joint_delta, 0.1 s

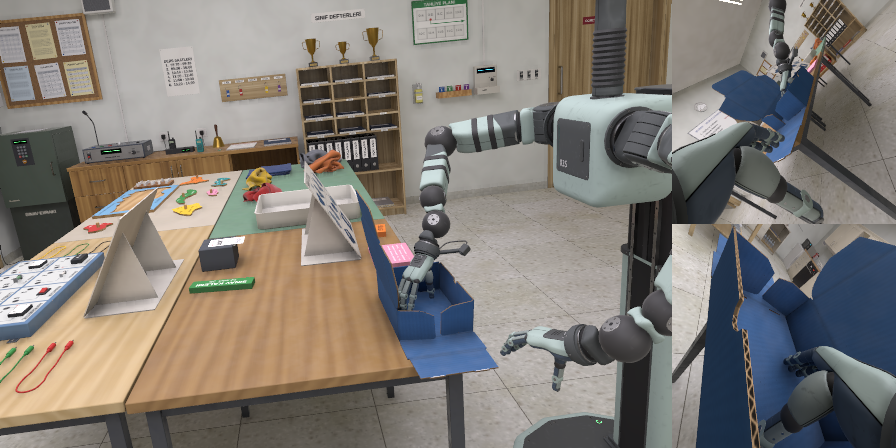R joints 85 29 60 101 20 25 -75, 489 -34 792, 5 3 -100, 74 67 6, 81, tips 12 -14 102, 18 89 104, 3 89 106, -11 90 102. L joints 116 79 1 101 -25 -33 -117, 364 327 808, 22 -35 -91, -50 76 -42, 81, tips 12 10 103, 18 -88 105, 3 -90 105, -10 -90 102. Torso joints 739. Base. Camera 747 1166 1355, -6 -96 -27, -99 9 -10

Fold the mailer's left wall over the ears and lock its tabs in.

R488493494484497491494495t500511503i500500500m501494501r500500500 L344508609488417515511500t500500501i500499500m500500500r500501500 T499 B500500500
